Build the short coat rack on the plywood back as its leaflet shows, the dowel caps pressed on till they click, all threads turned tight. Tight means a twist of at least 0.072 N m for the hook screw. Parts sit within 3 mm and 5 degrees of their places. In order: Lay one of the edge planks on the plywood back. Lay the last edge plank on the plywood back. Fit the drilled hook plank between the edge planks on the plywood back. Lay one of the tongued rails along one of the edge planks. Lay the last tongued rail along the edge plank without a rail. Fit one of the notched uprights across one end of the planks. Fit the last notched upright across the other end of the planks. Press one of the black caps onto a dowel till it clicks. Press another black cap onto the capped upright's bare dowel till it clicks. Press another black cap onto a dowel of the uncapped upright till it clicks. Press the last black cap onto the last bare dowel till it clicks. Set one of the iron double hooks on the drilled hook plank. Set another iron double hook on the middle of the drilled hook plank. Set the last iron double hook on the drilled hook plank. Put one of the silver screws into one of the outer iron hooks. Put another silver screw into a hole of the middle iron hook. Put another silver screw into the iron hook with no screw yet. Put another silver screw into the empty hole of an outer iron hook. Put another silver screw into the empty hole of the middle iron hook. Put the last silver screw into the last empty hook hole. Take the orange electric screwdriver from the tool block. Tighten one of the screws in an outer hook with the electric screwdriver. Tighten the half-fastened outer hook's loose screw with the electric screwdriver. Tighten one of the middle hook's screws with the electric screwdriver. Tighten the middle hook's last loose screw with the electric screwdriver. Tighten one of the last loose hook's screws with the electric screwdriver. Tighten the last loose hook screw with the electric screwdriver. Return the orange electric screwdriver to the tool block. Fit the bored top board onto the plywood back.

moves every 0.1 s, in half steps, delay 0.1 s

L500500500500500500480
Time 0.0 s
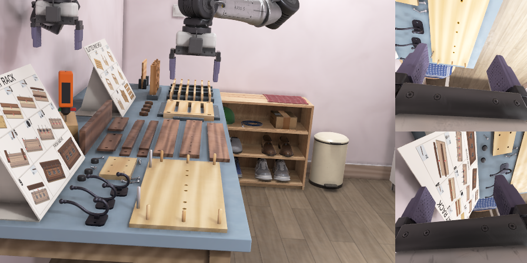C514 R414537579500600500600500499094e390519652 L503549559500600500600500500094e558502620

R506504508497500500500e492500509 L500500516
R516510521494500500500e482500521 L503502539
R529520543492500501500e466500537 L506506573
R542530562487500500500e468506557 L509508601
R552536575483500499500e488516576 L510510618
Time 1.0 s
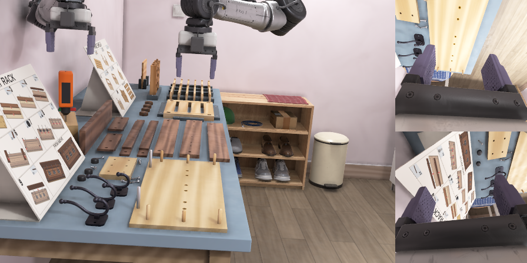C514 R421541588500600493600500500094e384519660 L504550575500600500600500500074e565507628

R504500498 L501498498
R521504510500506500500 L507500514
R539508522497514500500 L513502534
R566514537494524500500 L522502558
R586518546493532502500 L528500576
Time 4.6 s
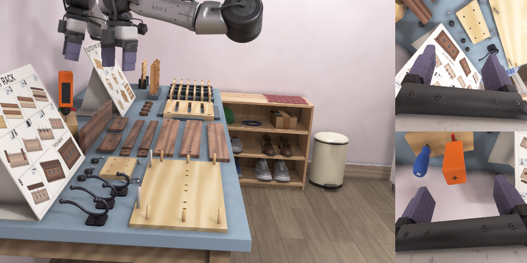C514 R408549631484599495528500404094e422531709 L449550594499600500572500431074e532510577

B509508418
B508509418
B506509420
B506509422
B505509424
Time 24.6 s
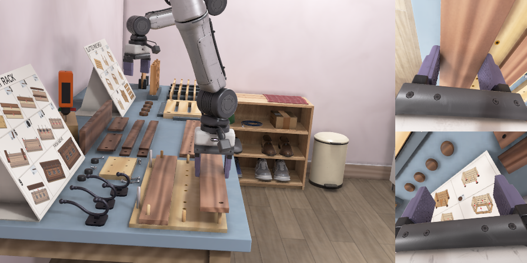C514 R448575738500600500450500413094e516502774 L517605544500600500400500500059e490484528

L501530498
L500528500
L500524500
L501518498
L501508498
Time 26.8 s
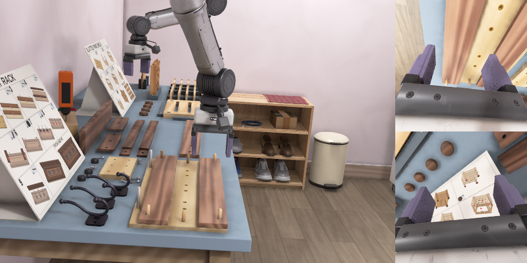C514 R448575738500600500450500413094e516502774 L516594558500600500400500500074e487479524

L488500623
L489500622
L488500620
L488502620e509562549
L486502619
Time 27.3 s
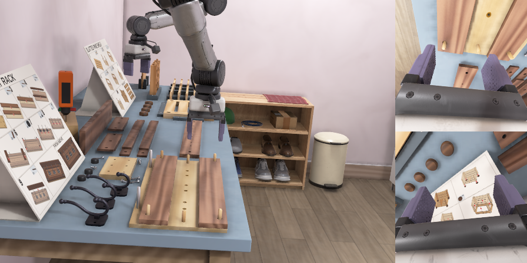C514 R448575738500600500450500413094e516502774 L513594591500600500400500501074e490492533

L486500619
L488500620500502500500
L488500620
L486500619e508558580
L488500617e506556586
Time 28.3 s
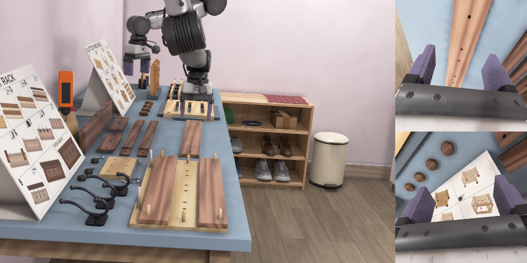C514 R448575738500600500450500413094e516502774 L506594656500600500400500502074e495522577

L493498555
L497500526
hold
L500500500
hold
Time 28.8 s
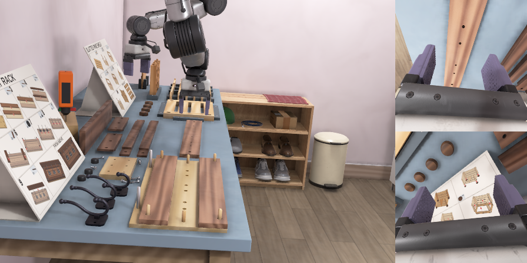C514 R448575738500600500450500413094e516502774 L505594667500600500400500503074e496525589

L500504500
L500524500
L499548502
L497570500
L497580500
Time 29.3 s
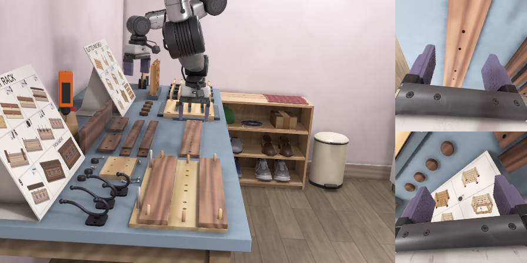C514 R448575738500600500450500413094e516502774 L505602667500600500400500503074e495526591

L500566500
L502544501
L501522498
hold
hold
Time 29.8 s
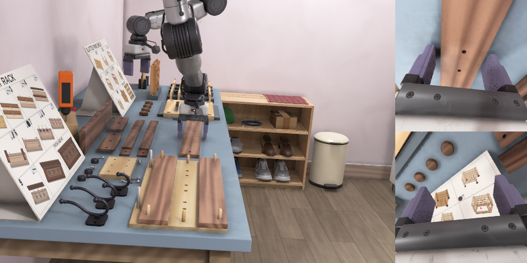C514 R448575738500600500450500413094e516502774 L505615667500600500400500503074e494527597

L500500500502500501460
L500500500502500501460
L500500500500500500460
L500498500500500500460
L499500502500500500460
L500500500500500500490
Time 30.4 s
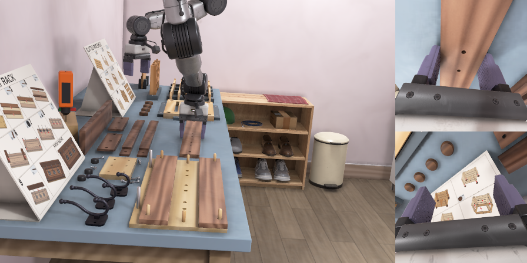C514 R448575738500600500450500413094e516502774 L504615667500600500400500503060e494527597

L500496500500500500490
L500476500500500500490e495500488
L501452498
L500426484
L502416463
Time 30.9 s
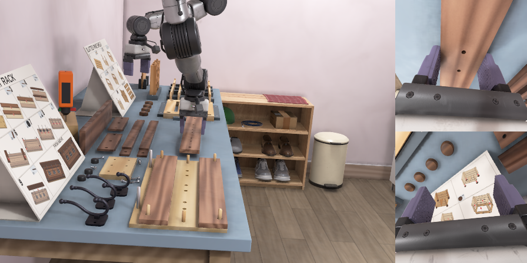C514 R448575738500600500450500413094e516502774 L504610667499600500400499503059e494527594

L499444426500498500500
L498480394
L496498377e485466393
L499500377e481460398
L498500378e482454404
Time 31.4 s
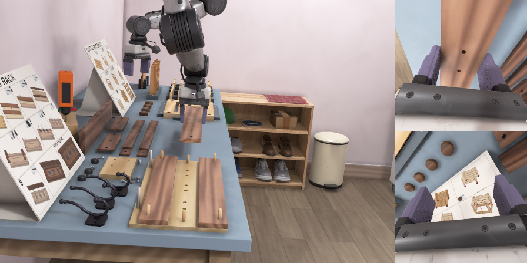C514 R448575738500600500450500413094e516502774 L504597645500600501400500502059e494520570

L498500378
L496500377
L498500378
L498500378498498499500
L498500378
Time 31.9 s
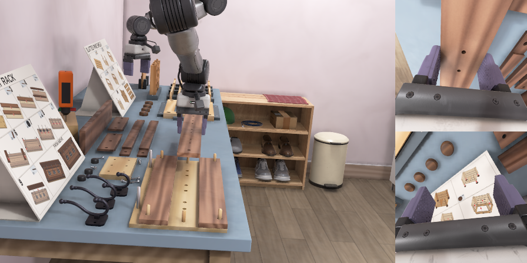C514 R448575738500600500450500413094e516502774 L504598611500600501400500502059e489505545

L498500378
L499500379499500502500e478440448
L497500380
L495498378
L499498377
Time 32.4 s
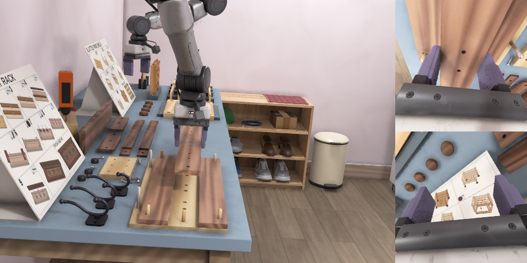C514 R448575738500600500450500413094e516501774 L503598578499600500400499501059e484488529

L499500379
L498508391498498499500
L498518407
L498530443
L499536476
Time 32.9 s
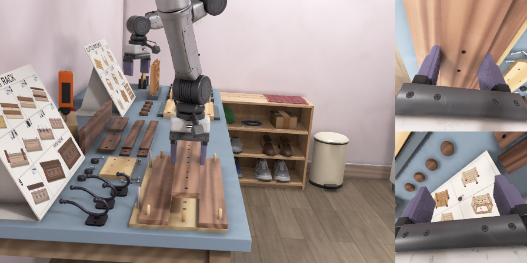C514 R448575738500600500450500413094e516501774 L502600547500600500400500500059e483478523

L503524497
L500508500
hold
hold
L500504500
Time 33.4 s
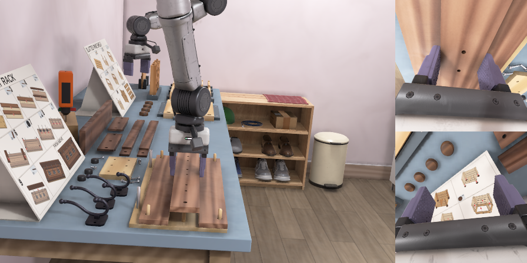C514 R448575738500600500450500413094e516502774 L502605544500600499400500500059e484481525

L500510500502500501500
L500518500
L501522498
L500522500
L500518500
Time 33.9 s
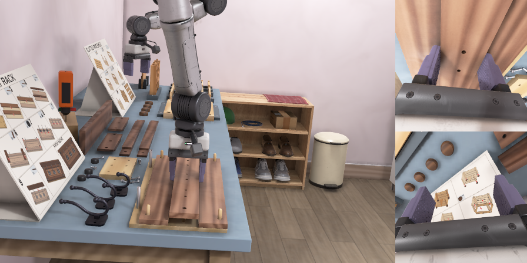C514 R448575738500600500450500413094e516502774 L502609544500600500400500500059e486484527

L500510500
hold
hold
L500500500
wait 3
L500498500
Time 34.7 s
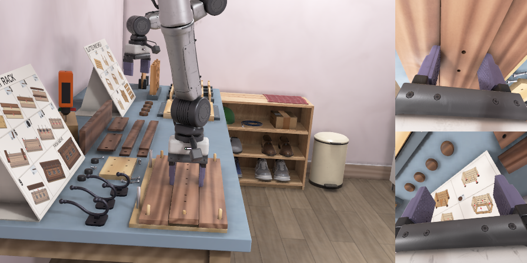C514 R448575738500600500450500413094e516502774 L502611544500600500400500500059e486486528

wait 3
L500500500500500500510
L500500500500500500508
L500500500
hold
L500496500
L500478500
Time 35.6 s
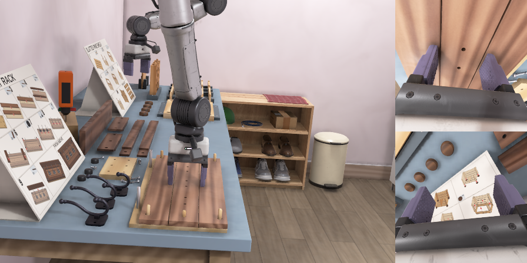C514 R448575738500600500450500413094e516501774 L502611544500600500400500500067e486486528

L500456503
L496430515
L489420538
L478446576
L467480611
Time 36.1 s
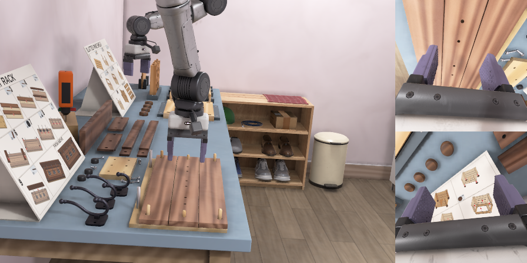C514 R448575737500600500450500413094e516501774 L501595549500600500400500500067e483476522

L464496627
L465500625
L467500624e492562535
L464500627e489568541
L463500625e493570549
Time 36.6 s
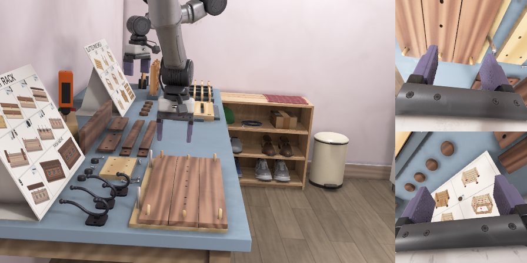C514 R448575738500600500450500413094e516502774 L491594583500600500400500500067e481486527

L465500622e494572557
L465500622
L464500624
L465500625
L464500624
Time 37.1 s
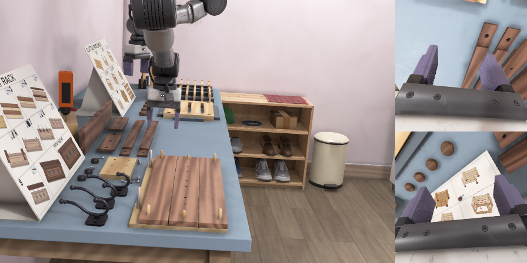C514 R448575738500600500450500413094e516502774 L481594618500600500400500500067e479506544

L465500622e482564592
L466500621e479558597
L465500619
L469498612
L475498586
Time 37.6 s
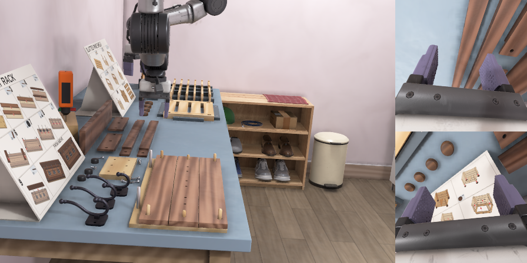C514 R448575738500600500450500413094e516502774 L472594651500600500400500500067e474523570

L484498557
L492500525
hold
hold
hold
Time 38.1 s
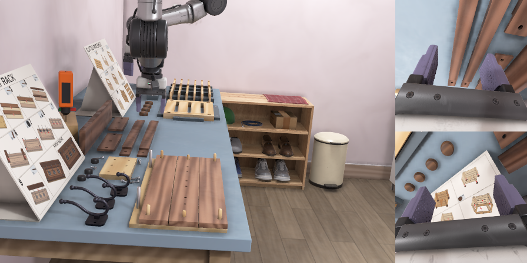C514 R448575738500600500450500413094e516502774 L469594661500600500400500500067e473528582

L502516501500500500477
L502532501
L500540500
L500542500
L500542500
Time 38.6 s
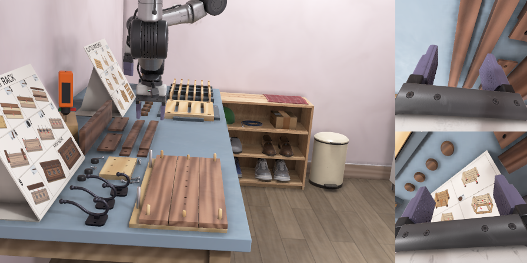C514 R448575738500600500450500413094e516501774 L469601662500600500400500500067e473528584

L500542500
L500544500
L500542500
L500536500
L498530499
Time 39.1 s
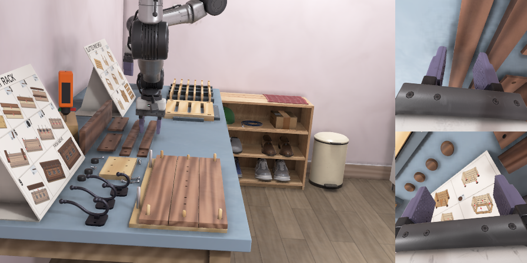C514 R448575738500600500450500413094e516502774 L469613662500600500400500500044e473529589

L498516499
hold
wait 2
L500500500500500500460
L502500501500500500460
L500500500500500500460
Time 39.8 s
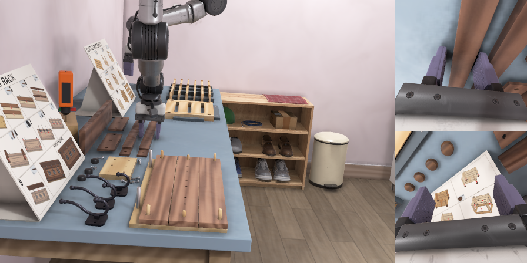C514 R448575738500600500450500413094e516501774 L469616662500600500400500500044e473529590

L500500500500500500460
L500500500500500500467
hold
L500496500
L500478500
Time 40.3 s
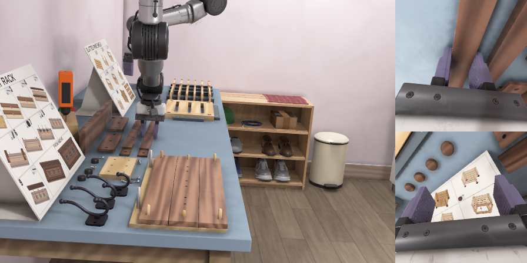C514 R448575738500600500450500413094e516501774 L469616662500600500400500500029e473529591

L503452497e495496475
L507426485
L514416465
L532442430
L545478400
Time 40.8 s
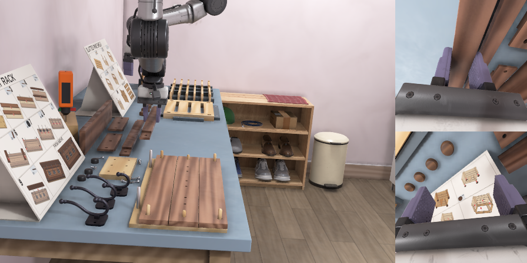C514 R448575738500600500450500413094e516502774 L471599657500600500400500500029e473527581

L550498385500500500500
L550500385
L551500386e518446413
L553500388e514444418
L550502388
